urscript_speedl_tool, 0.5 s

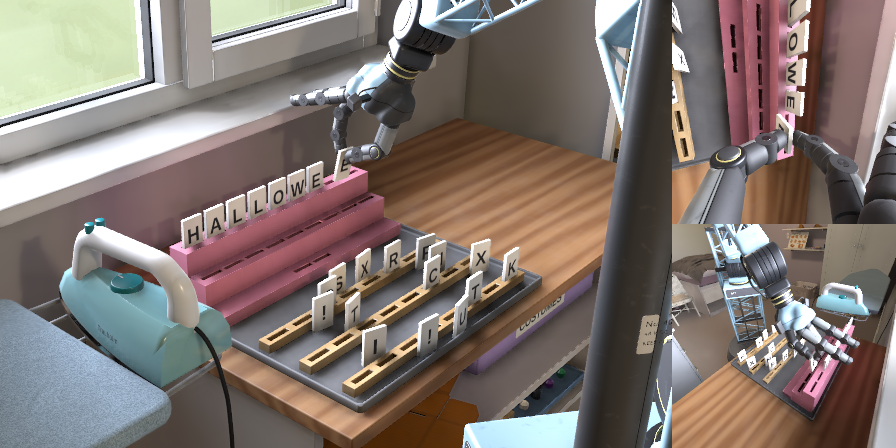R 37 643 1602, -41 88 25, -65 -47 59, 2, tips 0 -8 175, 30 127 155, 0 17 180, -30 127 155. Camera 823, 1 44 90, 100 -2 0

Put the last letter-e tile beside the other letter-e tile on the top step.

speedl(in_tool([-0.013, 0.030, 0.031, -0.01, 0.00, -0.01]), a=5)
rq_move(254)
set_thumb([0.000, 0.000, 0.000])
set_index([0.000, 0.000, 0.000])
set_middle([0.000, 0.000, 0.000])
set_ring([0.000, 0.000, 0.000])
